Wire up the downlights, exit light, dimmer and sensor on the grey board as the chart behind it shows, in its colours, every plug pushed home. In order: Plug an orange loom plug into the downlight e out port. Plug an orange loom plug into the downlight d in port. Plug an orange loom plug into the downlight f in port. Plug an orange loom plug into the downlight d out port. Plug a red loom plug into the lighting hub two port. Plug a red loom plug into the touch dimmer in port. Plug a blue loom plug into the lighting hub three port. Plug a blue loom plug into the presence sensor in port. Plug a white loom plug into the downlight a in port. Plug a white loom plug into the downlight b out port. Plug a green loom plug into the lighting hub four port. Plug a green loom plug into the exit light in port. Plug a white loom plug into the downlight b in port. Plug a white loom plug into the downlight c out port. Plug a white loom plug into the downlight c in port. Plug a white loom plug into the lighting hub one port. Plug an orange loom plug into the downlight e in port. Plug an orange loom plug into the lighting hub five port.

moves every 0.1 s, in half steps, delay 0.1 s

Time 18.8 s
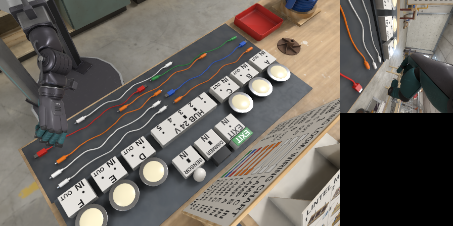C561 R409660315439561450563500423008t517529604i518566605m506537587r492531578l481532571e409620381

R519500509 B494493500
R519500509 B494493500
R515500506 B495493500
R516500504 B495493500
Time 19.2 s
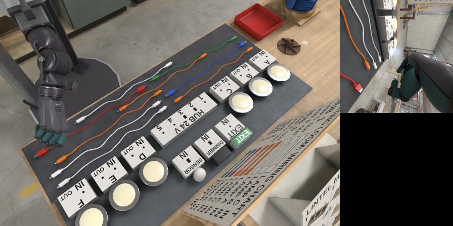C561 R409660315439561450563500423008t517529604i518566605m506537587r492531578l481532571e408620381

R517500506 B495494500
R515500506 B495494500
R513500506 B496494500
R512502504 B496495500
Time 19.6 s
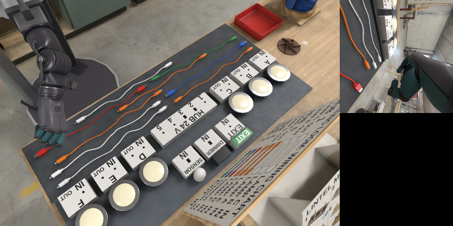C561 R409660315439561450563500423008t517529604i518566605m506537587r492531578l481532571e407620380

R512502504 B496496499
R511500506 B497496499
R512500504 B497496500
R512500502 B497496500
